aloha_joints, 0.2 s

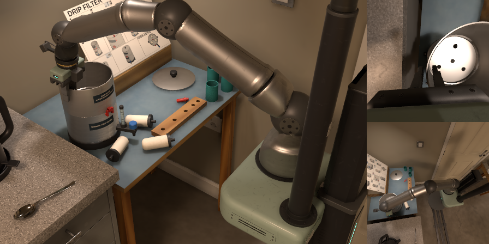R joints -15 52 -3 62 2 59 3, 720 162 999, 14 2 -99, 18 -98 1, 21. Torso joints 574. Base. Camera -284 891 1809, 48 -63 -61, -80 -60 -1
[-0.265, 0.907, -0.052, 1.074, 0.030, 1.021, 0.044, 0.19, 0.574, 0.000, 0.000, 0.000]

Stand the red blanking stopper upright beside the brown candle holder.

[-0.266, 0.883, -0.053, 1.053, 0.028, 1.066, 0.045, 0.19, 0.574, 0.000, 0.000, 0.000]
